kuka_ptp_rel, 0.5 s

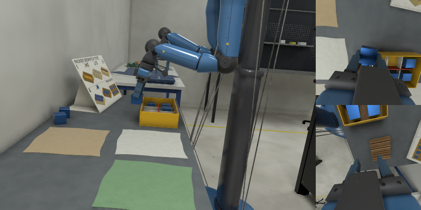R joints 7 -18 132 0 -114 -98, 307 -243 1002, 0 0 -100, 100 1 0, 53. L joints -17 -10 112 -2 -88 8, 418 122 940, 26 -3 -97, -16 -99 -1, 48. Torso joints 822. Base. Camera 347 1302 1193, -2 -97 -25, -100 0 7

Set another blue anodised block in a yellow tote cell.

L: PTP_REL {A1 -17.39, A2 -9.90, A3 7.96, A4 -5.77, A5 -0.09, A6 22.41}
L: GRIP(37.7)
